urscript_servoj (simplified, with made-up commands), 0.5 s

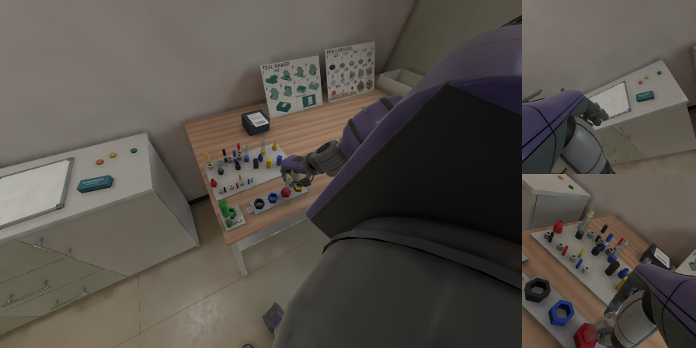R joints 25 101 -62 128 -3 -34 104, 304 -394 80, 2 0 -100, 99 -14 2, 7, tips 15 31 124, 15 62 125, 7 45 63, -11 43 56. L joints 96 60 -38 117 74 -106 44, 447 265 445, 0 0 -100, -100 0 0, 96, tips 15 12 123, 21 -106 124, 4 -106 125, -13 -107 122. Torso joints 496. Base. Head -45 50. Camera 104 -54 577, 45 -45 -77, -71 -71 0
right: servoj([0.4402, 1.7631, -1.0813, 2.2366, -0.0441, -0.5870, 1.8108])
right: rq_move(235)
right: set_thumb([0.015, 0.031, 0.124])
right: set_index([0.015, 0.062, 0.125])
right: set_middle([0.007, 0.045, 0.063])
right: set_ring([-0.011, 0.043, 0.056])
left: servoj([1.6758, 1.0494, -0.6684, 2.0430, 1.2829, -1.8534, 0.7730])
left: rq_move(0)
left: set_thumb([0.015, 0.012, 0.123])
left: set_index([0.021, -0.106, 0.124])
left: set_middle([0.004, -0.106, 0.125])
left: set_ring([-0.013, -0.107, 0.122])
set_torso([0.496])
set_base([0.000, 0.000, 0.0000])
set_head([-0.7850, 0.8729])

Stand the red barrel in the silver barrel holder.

right: servoj([0.4432, 1.7943, -1.0734, 2.2539, -0.0313, -0.5674, 1.8033])
right: rq_move(214)
right: set_thumb([0.015, 0.025, 0.124])
right: set_index([0.015, 0.069, 0.126])
right: set_middle([0.007, 0.045, 0.064])
right: set_ring([-0.011, 0.043, 0.057])
left: servoj([1.6756, 1.0503, -0.6679, 2.0432, 1.2835, -1.8531, 0.7726])
